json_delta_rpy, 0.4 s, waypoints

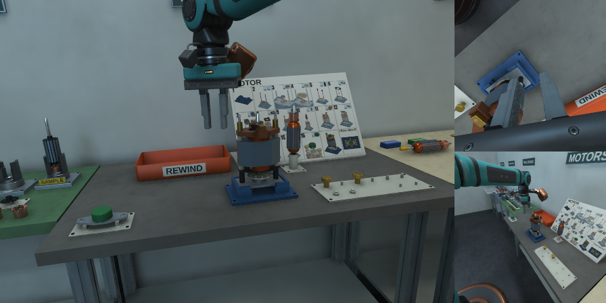R 683 112 195, 0 0 -100, 66 75 0, 25. Base. Camera 110 379 313, 86 -43 -28, -47 -88 -6

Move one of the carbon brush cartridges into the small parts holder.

{"arm": {"position": {"x": -22.5, "y": -95.7, "z": 14.9}, "rotation": {"roll": -0.3, "pitch": 0.0, "yaw": 21.6}}, "base": {"forward": -0.1, "left": -0.2, "turn_left": 0.0}}
